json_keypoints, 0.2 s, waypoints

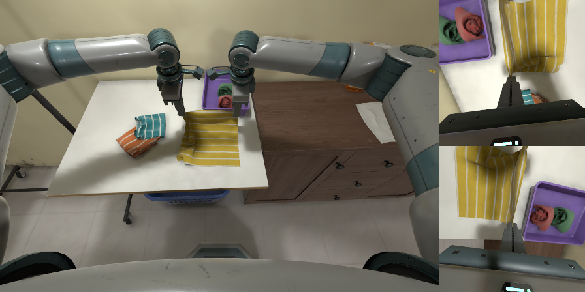R 628 -62 918, 12 0 -99, 99 0 12, 2. L 629 140 922, 12 0 -99, -99 1 -12, 2. Base. Head 0 56. Camera 129 1 1444, 55 0 -83, 0 -100 0
{"right": {"points": [613.5, -62.0, 1037.3, 617.7, -62.1, 916.9, 639.2, -62.1, 919.6]}, "left": {"points": [614.0, 140.0, 1041.3, 617.8, 139.9, 920.8, 639.4, 139.7, 923.5]}, "base": [0.0, 0.0, 0.000], "head": [0.000, 0.977]}

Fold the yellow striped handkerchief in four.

{"right": {"points": [584.0, -62.1, 1046.7, 590.9, -62.1, 926.5, 610.9, -62.2, 929.3]}, "left": {"points": [583.7, 140.6, 1052.0, 590.2, 140.4, 931.7, 612.5, 140.3, 935.0]}, "base": [-0.1, -0.1, 0.000], "head": [0.003, 0.975]}
